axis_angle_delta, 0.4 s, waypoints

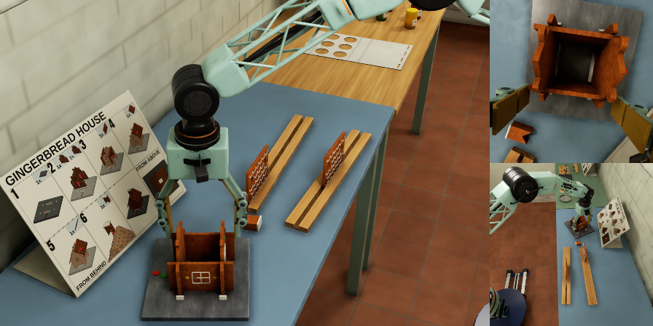R 872 575 94, 0 1 -100, 91 40 0, 135. Base. Camera 367 1457 993, 34 -74 -58, -91 -41 -1

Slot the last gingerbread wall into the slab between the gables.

position: 0.0 0.0 0.0; rotation: 0.52 -0.85 0.02 0.1; gripper: 15.6
base: 0.0 0.0 0.0
